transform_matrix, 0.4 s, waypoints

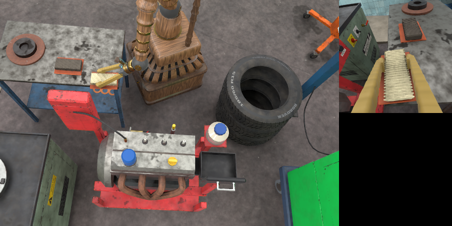R 617 289 37, 72 -32 -62, -40 -92 0, 72. Camera 698 1239 1678, -22 -32 -92, -91 40 8
matrix: 0.568 -0.398 0.721 0.617 -0.242 -0.918 -0.316 0.289 0.787 0.005 -0.617 0.037; gripper: 0.072

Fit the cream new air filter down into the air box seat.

matrix: 0.572 -0.380 0.727 0.605 -0.231 -0.925 -0.302 0.296 0.787 0.004 -0.617 0.108; gripper: 0.058
